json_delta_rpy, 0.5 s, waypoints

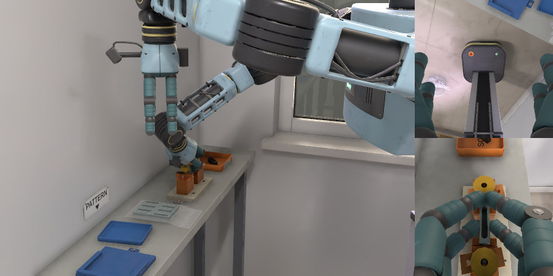R 407 -512 84, -30 -69 -66, -92 40 0, 0, tips 19 -6 130, 19 8 131, -19 13 131, -19 -12 131. L 485 1 360, 0 0 -100, 0 -100 0, 112, tips 19 66 131, 19 -66 131, -19 -66 131, -19 66 131. Base. Camera 478 938 618, -8 -95 -30, -100 8 1

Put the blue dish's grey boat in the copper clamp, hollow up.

{"right": {"position": {"x": 0.8, "y": 1.9, "z": -6.4}, "rotation": {"roll": -2.7, "pitch": 0.9, "yaw": 0.0}, "thumb": {"thumb_x": 0.0, "thumb_y": 2.7, "thumb_z": -0.9}, "index": {"index_x": 0.0, "index_y": -4.0, "index_z": -1.8}, "middle": {"middle_x": 0.0, "middle_y": -6.2, "middle_z": -2.0}, "ring": {"ring_x": 0.0, "ring_y": 6.2, "ring_z": -2.0}}, "left": {"position": {"x": 0.1, "y": 0.1, "z": -0.1}}, "base": {"forward": -0.1, "left": 0.1, "turn_left": 0.0}}
